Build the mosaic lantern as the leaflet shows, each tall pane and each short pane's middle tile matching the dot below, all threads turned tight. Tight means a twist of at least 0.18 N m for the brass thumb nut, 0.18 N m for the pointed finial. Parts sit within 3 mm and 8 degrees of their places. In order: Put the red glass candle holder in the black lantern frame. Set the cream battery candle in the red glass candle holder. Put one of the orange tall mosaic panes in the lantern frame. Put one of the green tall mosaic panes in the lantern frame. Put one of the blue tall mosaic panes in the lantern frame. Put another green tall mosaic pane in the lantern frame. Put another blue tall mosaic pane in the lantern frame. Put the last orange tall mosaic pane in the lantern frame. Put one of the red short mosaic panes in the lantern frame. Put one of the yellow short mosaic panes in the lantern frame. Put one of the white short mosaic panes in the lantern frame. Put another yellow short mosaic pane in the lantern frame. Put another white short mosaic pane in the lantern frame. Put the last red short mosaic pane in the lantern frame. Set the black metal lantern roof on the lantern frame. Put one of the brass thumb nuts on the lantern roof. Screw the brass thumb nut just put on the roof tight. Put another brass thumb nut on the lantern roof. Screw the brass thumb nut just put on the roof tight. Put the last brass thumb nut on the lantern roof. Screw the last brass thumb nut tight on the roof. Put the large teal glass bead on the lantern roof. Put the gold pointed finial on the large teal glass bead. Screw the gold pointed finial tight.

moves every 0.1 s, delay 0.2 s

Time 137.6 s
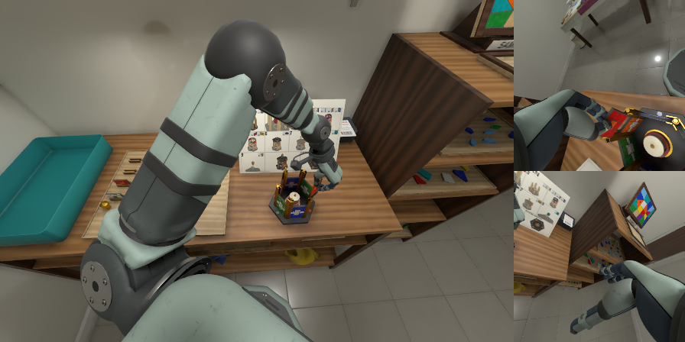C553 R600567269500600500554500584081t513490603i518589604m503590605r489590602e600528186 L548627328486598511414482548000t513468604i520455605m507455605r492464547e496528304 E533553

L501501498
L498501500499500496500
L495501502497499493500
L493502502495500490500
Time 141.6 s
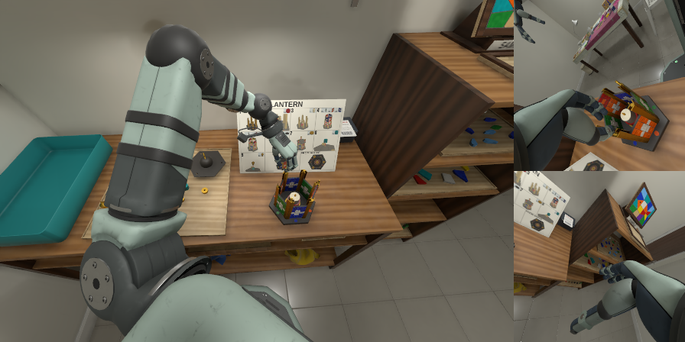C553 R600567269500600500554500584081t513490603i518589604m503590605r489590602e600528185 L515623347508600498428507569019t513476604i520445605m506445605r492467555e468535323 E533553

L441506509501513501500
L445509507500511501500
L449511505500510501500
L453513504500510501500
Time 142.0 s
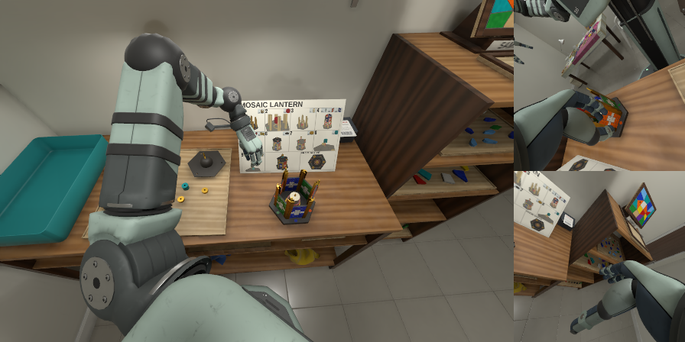C553 R600567269500600500554500584081t513490603i518589604m503590605r489590602e601528186 L488625353506600498442505581019t513476604i520445605m506445605r492467555e458539326 E533553

L454514503500509502500
L454515502501509502500
L455515501501509501500
L454516502501509501500
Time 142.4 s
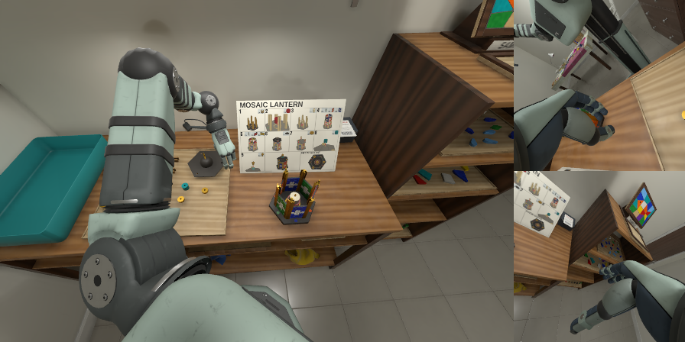C553 R600567269500600500554500584081t513490603i518589604m503590605r489590602e601528185 L467632354504600498454504589019t513476604i520445605m506445605r492467555e452545329 E533553

L454516502501509501500
L455516502500509501500
L455516502500509501500
L454516501501509501500
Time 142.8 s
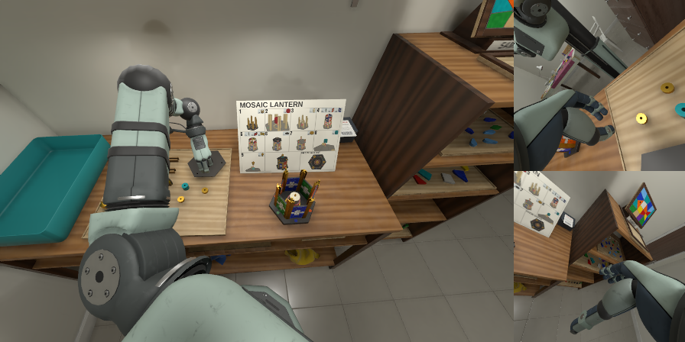C553 R600567269500600500554500584081t513490603i518589604m503590605r489590602e601528185 L447639356503600498467503594019t513476604i520445605m506445605r492467555e445553331 E533553

L454515501501509501500
L454515501501509501500
L454515502501510501500
L455515502501510501500
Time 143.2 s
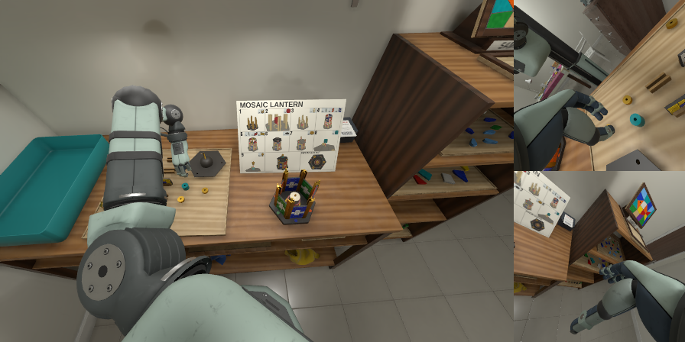C553 R600567269500600500554500584081t513490603i518589604m503590605r489590602e601528185 L426647357502600498481502598019t513476604i520445605m506445605r492467555e436564331 E533553

L457516501501509501500
L463517501501507501500
L471517501501505501500
L485517500501503501500
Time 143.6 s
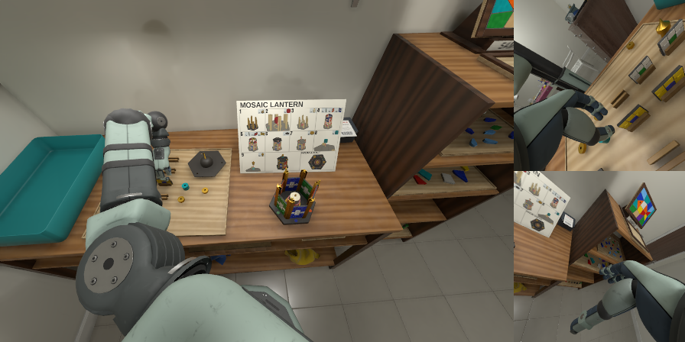C553 R600567269500600500554500584081t513490603i518589604m503590605r489590602e601528185 L408654358501600499494501600019t513476604i520445605m506445605r492467555e427576329 E533553

L496516499
L500509499
hold
hold
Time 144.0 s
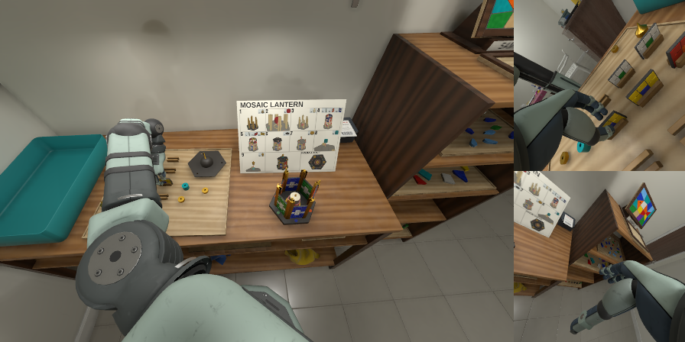C553 R600567269500600500554500584081t513490603i518589604m503590605r489590602e601528185 L404661358500600499497501600019t513476604i520445605m506445605r492467555e425582328 E533553

hold
L501499499
hold
hold
hold
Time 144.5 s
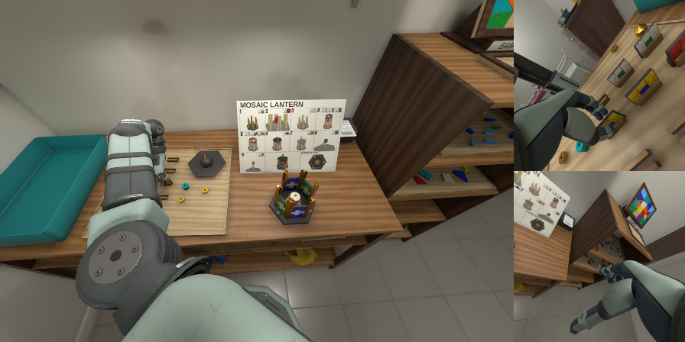C553 R600567269500600500554500584081t513490603i518589604m503590605r489590602e601528185 L404661358500600500497500600019t513476604i520445605m506445605r492467555e425582328 E533553

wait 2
L501499498
L502498497
hold
L501499499
hold
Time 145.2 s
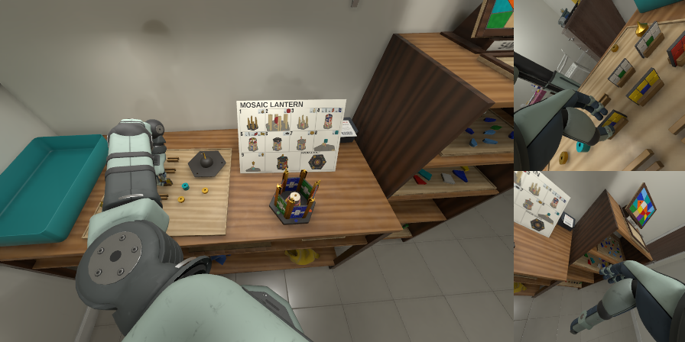C553 R600567269500600500554500584081t513490603i518589604m503590605r489590602e601528186 L404661358500600499497501600019t513476604i520445605m506445605r492467555e426581328 E533553

Li500501500m500501500
L500501499501500499500t500497500i500504500m500505500
L500504500t500496500i500505500
L500504499i500505500m500505500
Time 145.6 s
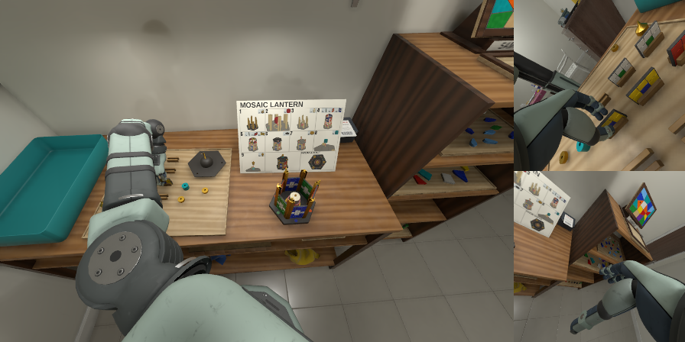C553 R600567269500600500554500584081t513490603i518589604m503590605r489590602e601528185 L404661358500600500497500600017t513476604i520446605m506446605r492467555e426581328 E533553

Lt499497500i500505500m500505500
L501499499t499497500i500505500m500505500
Lt500497500i500505500m500506500
Lt500496501i500506500m500506500
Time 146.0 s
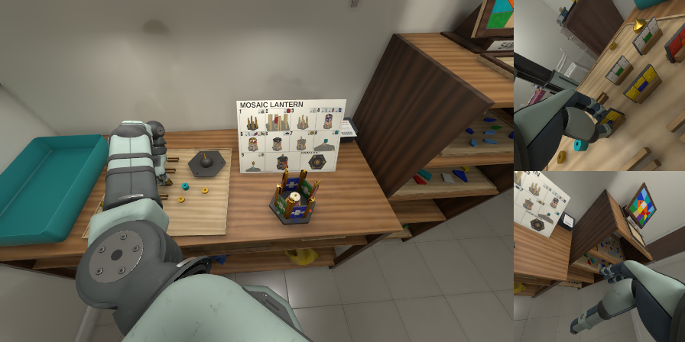C553 R600567269500600500554500584081t513490603i518589604m503590605r489590602e601528185 L404663358501600500497500600006t512472604i520453606m506453606r492467555e426582328 E533553

Lt500498500i500501499m500501499
Lt501494498i499504498m499504497
Lt502486494i498507496m499508495r500500498
Lt502480491i497511495m499511494
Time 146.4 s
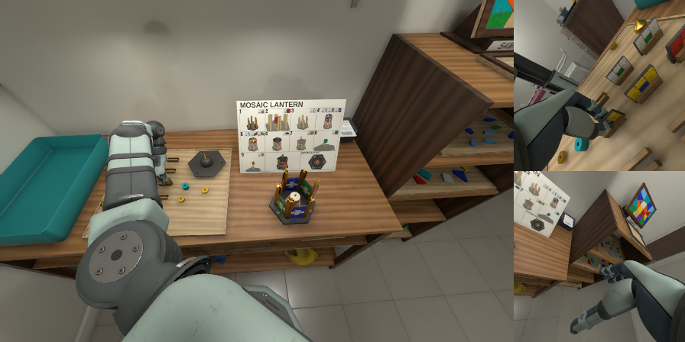C553 R600567269500600500554500584081t513490603i518589604m503590605r489590602e601528186 L404663358501600500497500600003t513470605i520454606m506454606r492467555e426582328 E533553

Lr500500497
L501490499
L504480499r500500498
L516474499501500499500r500500498
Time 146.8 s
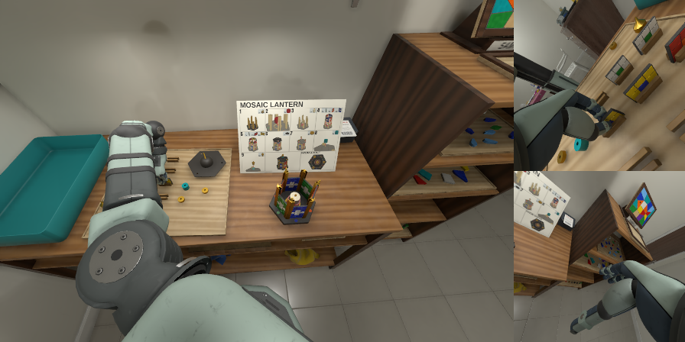C553 R600567269500600500554500584081t513490603i518589604m503590605r489590602e601528186 L404661358501600500497500600001t513468604i519455605m508455605r492467552e426581328 E533553

L531470498e522466510
L542465497502500500500r500500498e540455512
L546462497e546453508
L546461497502499501500e545455501
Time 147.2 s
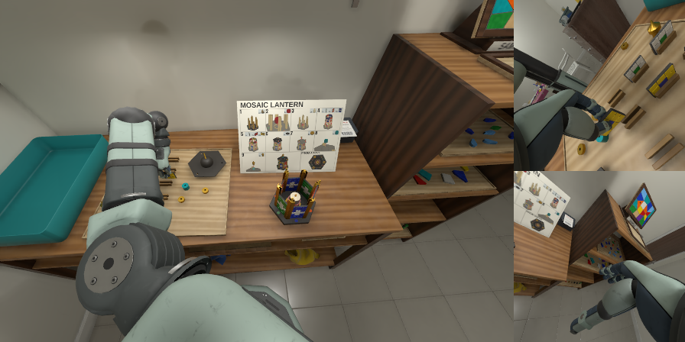C553 R600567269500600500554500584081t513490603i518589604m503590605r489590602e602528185 L417649359501600503497497600001t513468604i519455605m508455605r492466550e436567332 E533553

L546462497502499500500r500499499e538459495
L547464496502500500500e531463492
L548467495501500500500
L552471494502500500500t502482492m496511494r500499499
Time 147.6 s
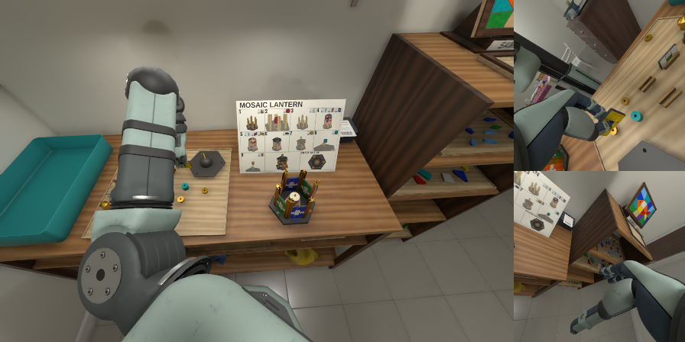C553 R600567269500600500554500584081t513490603i518589604m503590605r489590602e601528186 L437632358501600506496494600001t513468604i519455605m508455605r492466548e454548330 E533553

L554476492502500500500
L556482488502499500500
L556488486503499500500m503508496r500499499
L556493484
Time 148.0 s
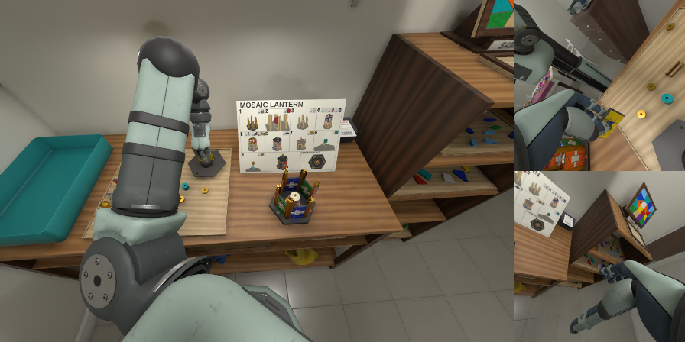C553 R600567269500600500554500584081t513490603i518589604m503590605r489590602e601528185 L461621355500600510495490599000t512469604i519455605m501457604r492465548e468536324 E533553

L556497483502500499500
L556499483503499499500
L557499483503499500500
L556499481503499500500
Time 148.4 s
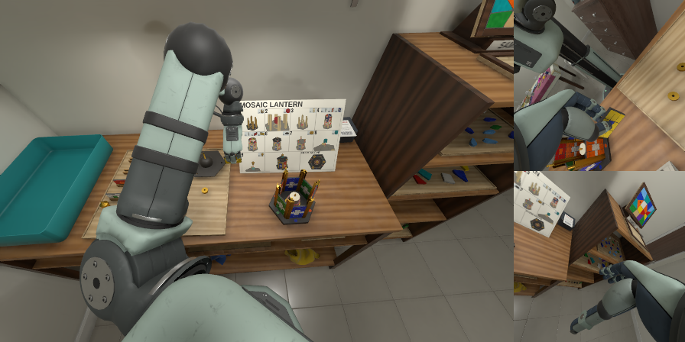C553 R600567269500600500554500584081t513490603i518589604m503590605r489590602e600528186 L486620349500599514494486599001t513469604i519455605m505456605r492464547e482532316 E533553

L554499478503499500500
L552499474503500500500
L550499470502500499500
L547499467502499499500t500482492
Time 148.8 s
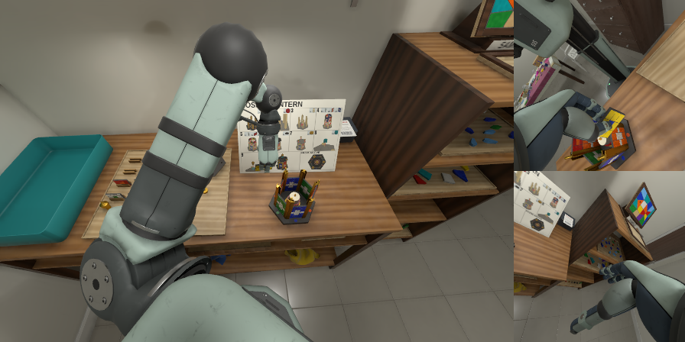C553 R600567269500600500554500584081t513490603i518589604m503590605r489590602e600528185 L511619339498598518494482598001t513469604i519455605m505456605r492464547e494530308 E533553

L544500465502499500500
L535503470502500500500e511498485
L524508479e503498495
L512513488e501502502
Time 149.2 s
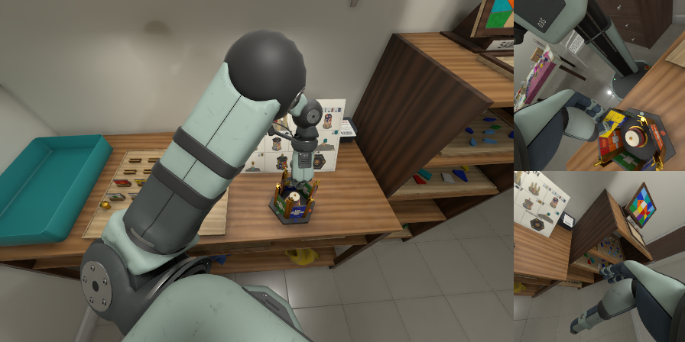C553 R600567269500600500554500584081t513490603i518589604m503590605r489590602e600528186 L530620326498598522493478597001t512468603i519455605m505456605r492464547e501529299 E533553

L503516497500500499500e500505506
L499512500e499505506
hold
hold
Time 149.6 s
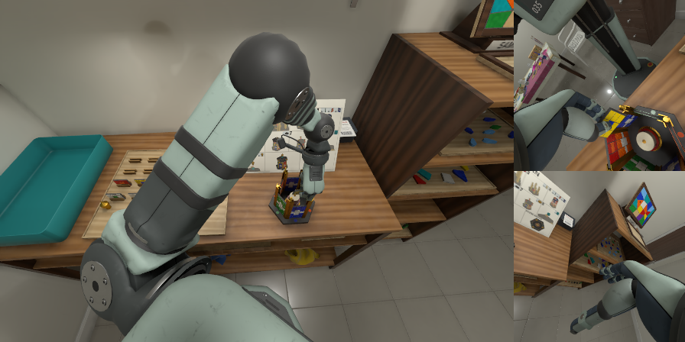C553 R600567269500600500554500584081t513490603i518589604m503590605r489590602e600528186 L534626322499598522493478597001t512468603i519455605m505456605r492464547e501530300 E533553

hold
hold
hold
hold
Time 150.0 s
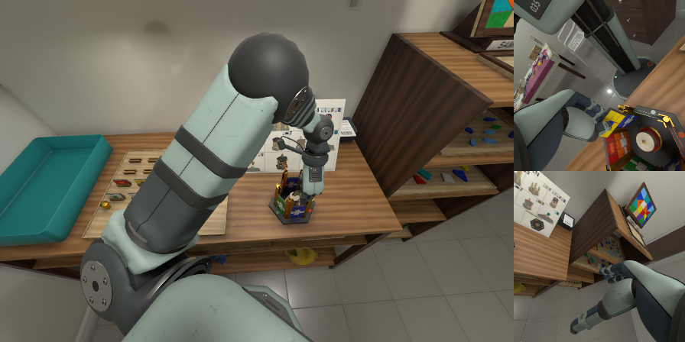C553 R600567269500600500554500584081t513490603i518589604m503590605r489590602e600528186 L534626322499598522493478597001t512468603i519455605m505456605r492464547e501530300 E533553

hold
L498499500
L497500501
hold
hold
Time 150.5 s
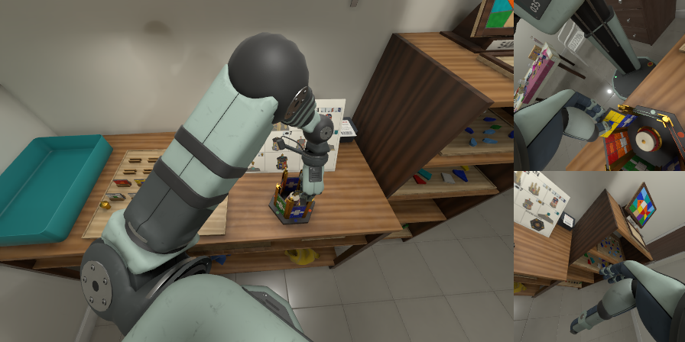C553 R600567269500600500554500584081t513490603i518589604m503590605r489590602e600528186 L534626323499598522493478597001t512468603i519455605m505456605r492464547e501530300 E533553

hold
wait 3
L497499496498502498500
L497499493496504496500
L497501494t500482493i499510496m499510495
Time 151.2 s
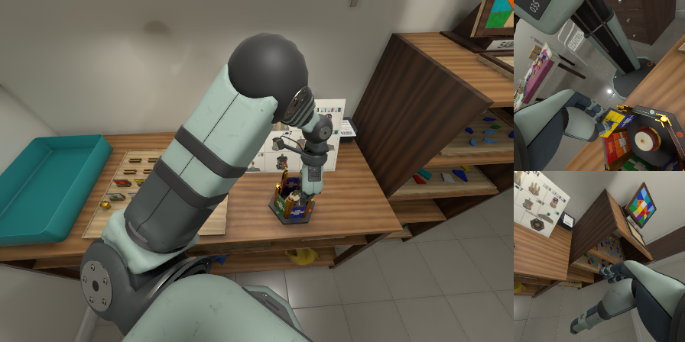C553 R600567269500600500554500584081t513490603i518589604m503590605r489590602e600528186 L533626323499598521493479597001t512468603i519455605m505456605r492464547e501530300 E533553

L498502495498501499500
L499502495499500500500
L499502495
L499501496i497508497m502510494
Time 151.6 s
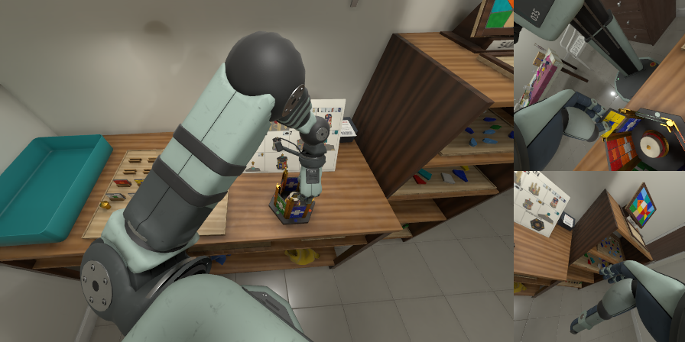C553 R600567269500600500554500584081t513490603i518589604m503590605r489590602e600528186 L533627320503598517496483598001t511469604i521456605m503455606r492464547e501530301 E533553

L499501497
L499501500496500500500
L498502504492500499500
L498503506489500499500
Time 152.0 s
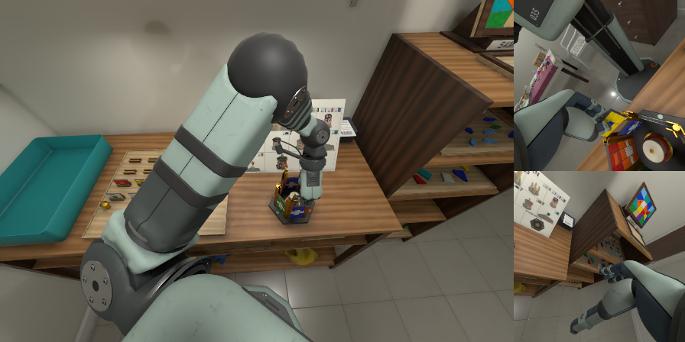C553 R600567269500600500554500584081t513490603i518589604m503590605r489590602e600528186 L533628319503599517496484599001t511469604i520456605m506455606r492464547e501531302 E533553

L498504506487500499500
L498506506488500499500
L497507506489500500500
L497507503493499500500
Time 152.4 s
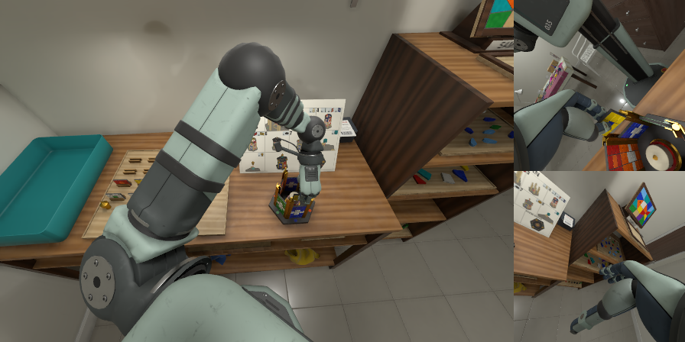C553 R600567269500600500554500584081t513490603i518589604m503590605r489590602e600528186 L533628321504600499496501600000t511468604i520456605m506455605r492464547e494539315 E533553

L498505501
L498502499500500500500
hold
Lt504483493i498509496
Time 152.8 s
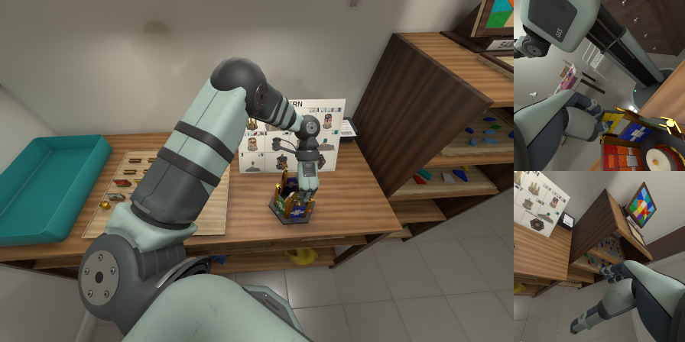C553 R600567269500600500554500584081t513490603i518589604m503590605r489590602e600528185 L533630321505599491495509599000t510468603i519456605m506455606r492464547e491543319 E533553

hold
hold
L498496500t506472485i497514493m497517490r500500501
L497489500t508464476i495519489m497521485
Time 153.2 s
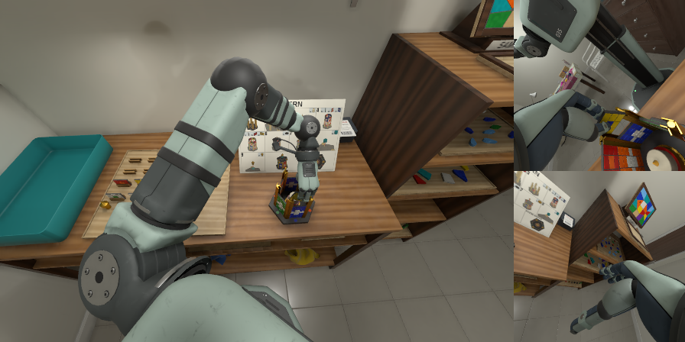C553 R600567269500600500554500584081t513490603i518589604m503590605r489590602e600528186 L533630321505600491496509600000t510468604i519456605m506455606r492464547e491543319 E533553

L498485499t508463476i496520489
L499485498501500498500t508463476i495521489m497523485
L498490499505499494500r500500499
L498496500510498489500t509463475
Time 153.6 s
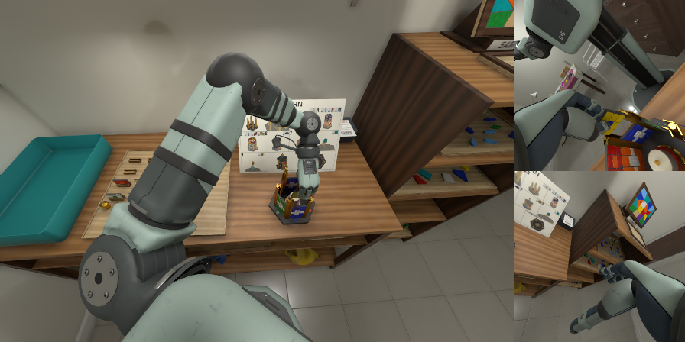C553 R600567269500600500554500584081t513490603i518589604m503590605r489590602e600528185 L533625321505600492496509600000t511467603i520456605m505455605r492464548e490539318 E533553

L497500500514496484500
L496501500515494482500
L497501501513495485500
L497503501509496490500
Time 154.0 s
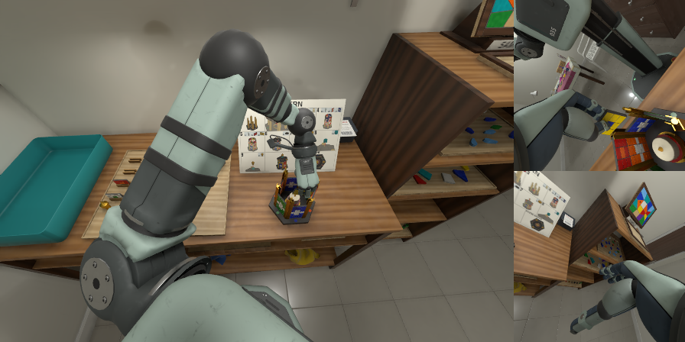C553 R600567269500600500554500584081t513490603i518589604m503590605r489590602e600528185 L533624322524597508491494599000t511467603i520457605m506455606r492464547e492528307 E533553

L498507501505498495500m497523483
L499509501
hold
L498501499
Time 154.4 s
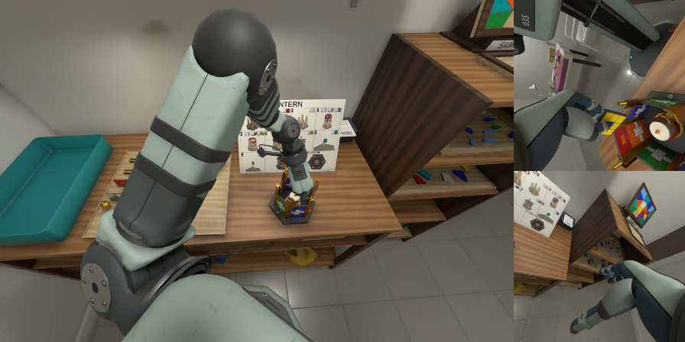C553 R600567269500600500554500584081t513490603i518589604m503590605r489590602e600528186 L533626323535591521485483597000t511467603i520457605m506455606r492464547e493526304 E533553

hold
hold
hold
hold
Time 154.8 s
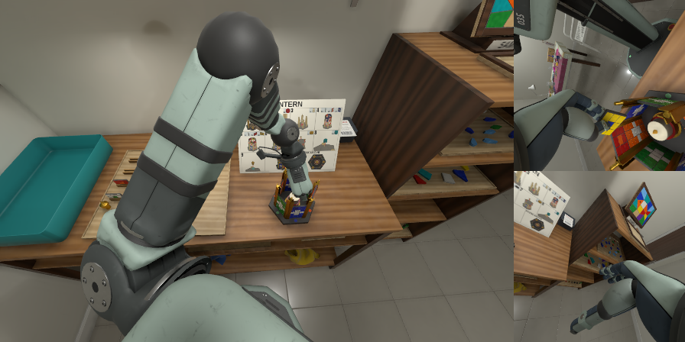C553 R600567269500600500554500584081t513490603i518589604m503590605r489590602e600528186 L533627323535591521485483597000t511467603i520457605m506455606r492464547e493526304 E533553

L500500498497498503500
L501501496494497507500t510463475i494520488m497524483
L501501495493497508500
L501500495493496507500
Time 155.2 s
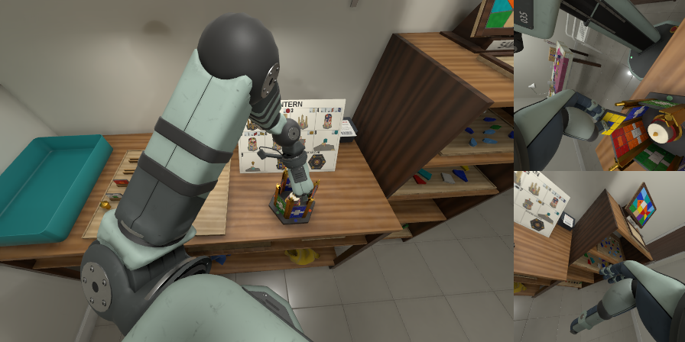C553 R600567269500600500554500584081t513490603i518589604m503590605r489590602e600528186 L533627322530594518483487598000t511467603i520457605m506455606r492464547e494528305 E533553

L500501495495497504500
L499502495
L499502496
L499502496
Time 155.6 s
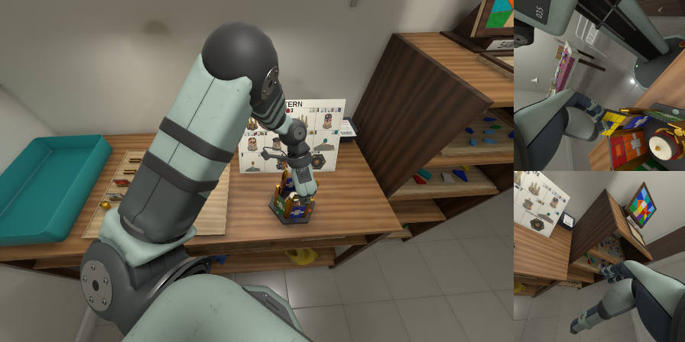C553 R600567269500600500554500584081t513490603i518589604m503590605r489590602e600528185 L533628320523597512480493598000t511467603i520457605m506455606r492464547e494529307 E533553

L499501495
L499501496
L499501500496500500500
L499502503492500499500
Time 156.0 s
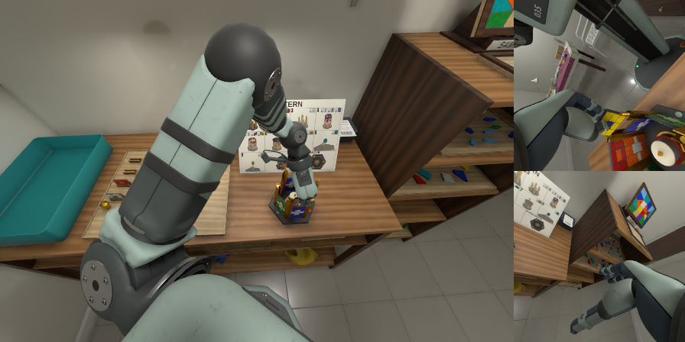C553 R600567269500600500554500584081t513490603i518589604m503590605r489590602e600528186 L534629318523597512480493598000t511467603i520457605m506455606r492464547e495529306 E533553

L498503505489500499500
L498503506487500499500t511463475m497524482
L498504505488500499500
L498504504490500499500
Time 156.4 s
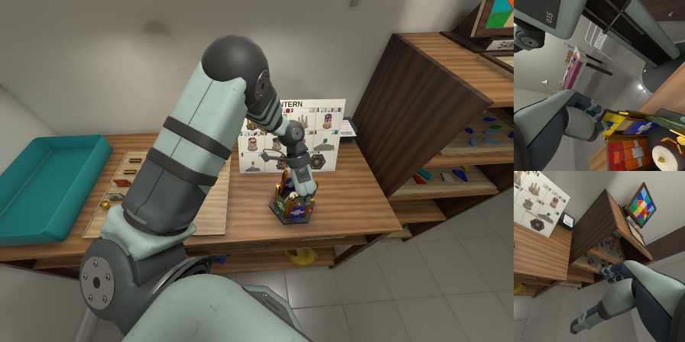C553 R600567269500600500554500584081t513490603i518589604m503590605r489590602e600528186 L534630320524597496480509598000t511467603i520457605m506455606r492464547e489537316 E533553

L498502502494500499500
hold
hold
hold
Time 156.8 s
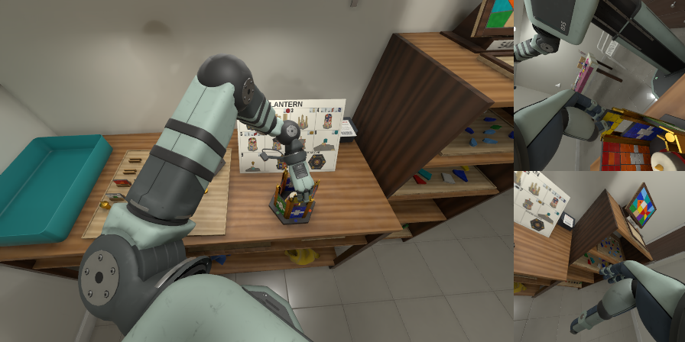C553 R600567269500600500554500584081t513490603i518589604m503590605r489590602e600528185 L533631321525596487481518596000t511467603i520457605m506455606r492464547e486543322 E533553

hold
L499509500
L499518499
L499517499
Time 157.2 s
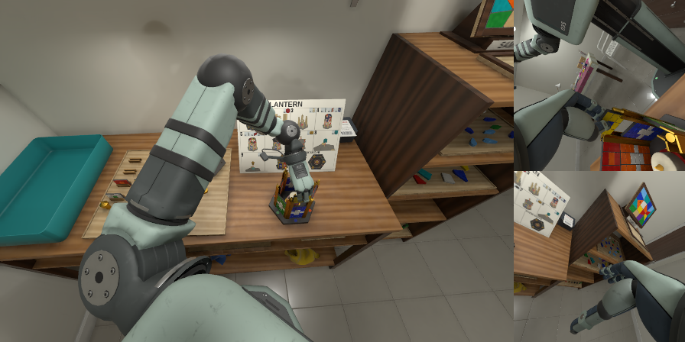C553 R600567269500600500554500584081t513490603i518589604m503590605r489590602e600528186 L534633321525596487481518596000t511467603i520457605m506455606r492464547e486544322 E533553

L499511500
L499505500
hold
hold
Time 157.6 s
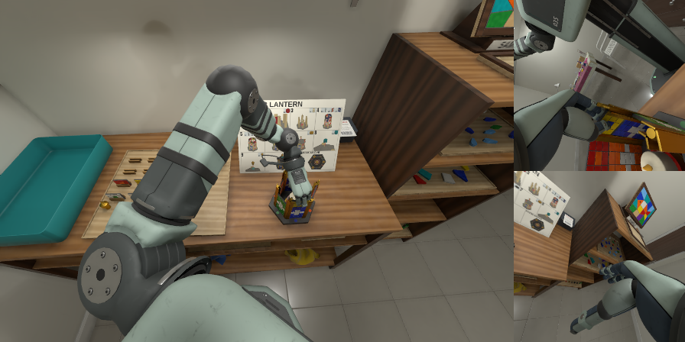C553 R600567269500600500554500584081t513490603i518589604m503590605r489590602e600528186 L534638321525596487481518596000t511467603i520457605m506455606r492464547e488548323 E533553

hold
L499500500t509471484i496516491m498519487
Lt503489496i499506497m499507496
L499501500t500501500i500499500m501500500
Lm501500500
Lt500501500i499500500m500500499
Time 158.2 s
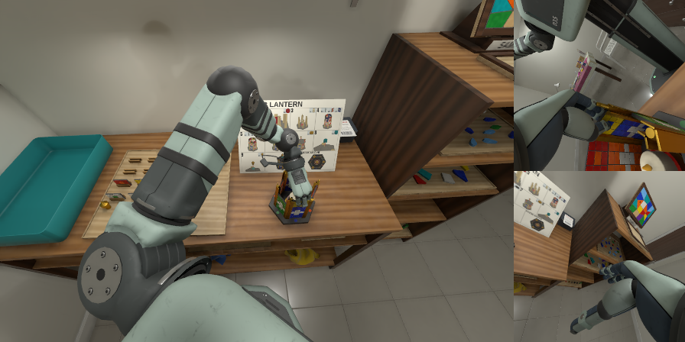C553 R600567269500600500554500584081t513490603i518589604m503590605r489590602e600528186 L534639321525596487481518596001t511468603i520455605m506453606r492464547e488548323 E533553

Li499500500
Lt501502500i500498500m499498500
L499498499t501507500i500492499m500492499r500501502
L499490499t502509500i500489499m499490499r500501504
